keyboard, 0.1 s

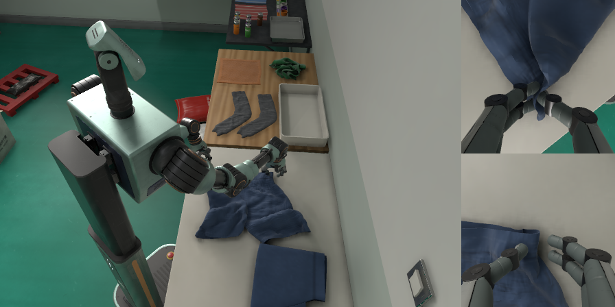R 217 1293 1039, 5 98 20, 100 -6 6, 26, tips 0 -22 146, 12 21 146, -12 21 147. L -108 1303 1080, 26 93 -25, -69 0 -72, 0, tips 0 6 145, 12 -5 148, -12 -7 144. Base. Camera 1336, 1 74 67, 100 -1 0

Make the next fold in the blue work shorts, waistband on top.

R> f6
